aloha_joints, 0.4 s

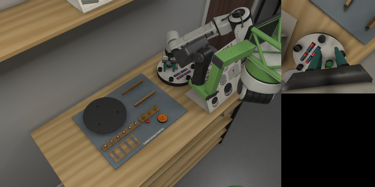R joints 41 99 -119 106 90 -59 98, 853 -14 91, 1 0 -100, 57 82 0, 42. Torso joints 499. Base. Camera 53 664 1120, 55 -32 -77, -52 -85 -1
[0.717, 1.730, -2.083, 1.857, 1.579, -1.037, 1.711, 0.45, 0.499, 0.000, 0.000, 0.000]

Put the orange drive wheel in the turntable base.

[0.686, 1.746, -2.105, 2.128, 1.429, -1.027, 2.046, 0.41, 0.499, 0.000, 0.000, 0.000]
